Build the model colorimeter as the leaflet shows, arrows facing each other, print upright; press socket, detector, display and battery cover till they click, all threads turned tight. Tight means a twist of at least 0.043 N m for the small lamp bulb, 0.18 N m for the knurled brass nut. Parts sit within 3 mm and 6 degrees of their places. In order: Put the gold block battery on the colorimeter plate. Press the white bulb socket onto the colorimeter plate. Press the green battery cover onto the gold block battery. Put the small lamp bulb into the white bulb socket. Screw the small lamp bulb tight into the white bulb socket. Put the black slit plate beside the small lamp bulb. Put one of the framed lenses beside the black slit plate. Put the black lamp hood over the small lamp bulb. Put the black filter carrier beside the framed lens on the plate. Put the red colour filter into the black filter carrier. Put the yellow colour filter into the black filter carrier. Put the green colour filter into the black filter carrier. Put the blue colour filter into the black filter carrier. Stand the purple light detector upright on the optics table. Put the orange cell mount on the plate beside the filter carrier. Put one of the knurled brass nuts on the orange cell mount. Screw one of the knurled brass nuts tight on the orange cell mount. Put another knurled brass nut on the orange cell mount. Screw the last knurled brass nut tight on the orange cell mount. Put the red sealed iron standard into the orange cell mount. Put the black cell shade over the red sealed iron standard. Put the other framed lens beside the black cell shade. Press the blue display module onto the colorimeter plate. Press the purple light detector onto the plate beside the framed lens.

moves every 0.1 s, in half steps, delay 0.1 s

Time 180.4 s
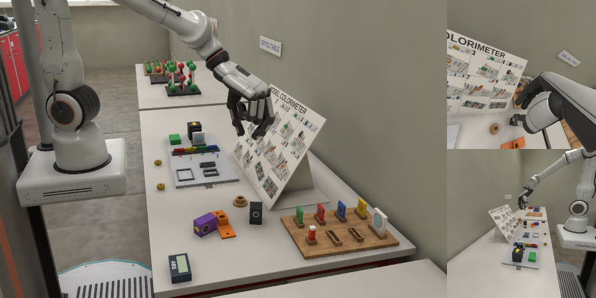C523 R519591487500600500596500472022t521545677i534588678m509588678r486557594l470556584e391490511

R560516448500478498500
R564518448500478498500
R570524448500476498500
R576530446500474498500
R580540446500474498500
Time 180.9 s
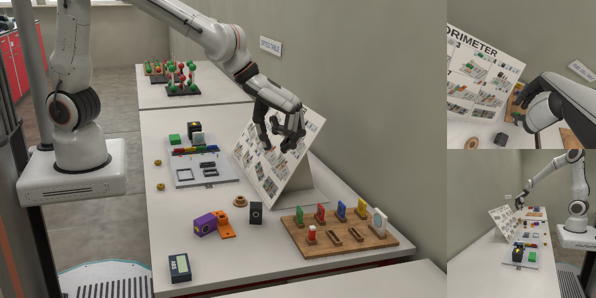C523 R537596474499600500600501494022t521545677i534588678m509588678r486557594l470556584e414494503

R584548447500472498500
R580560452500474496500
R576570458500476496500
R560578468500482496500
R546578478500488496500
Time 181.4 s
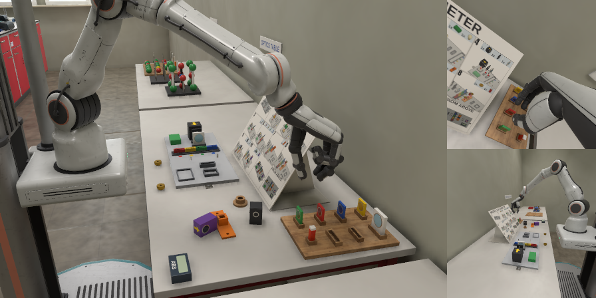C523 R558613462499600500598501518022t521545677i534588678m509588678r486557594l470556584e439508490

R524568488500494496500
R510550494
R502526498500500498500
hold
hold
